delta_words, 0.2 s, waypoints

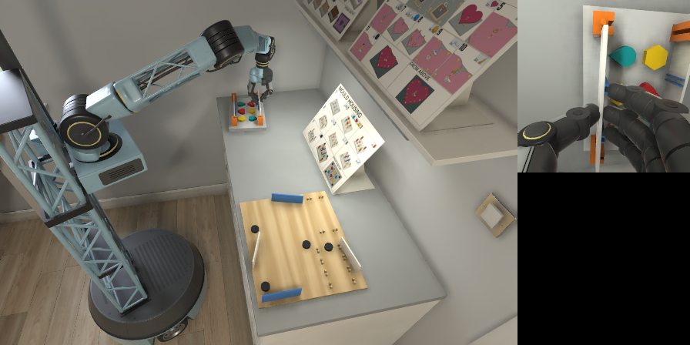R 8 858 1383, -8 100 -1, -99 -8 -7, 0, tips 0 -16 175, 30 12 178, 0 7 177, -30 11 177. Camera 966, 1 71 70, 100 -1 0

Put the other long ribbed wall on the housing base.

R down 17t500517492i500488495m500495498r500487494
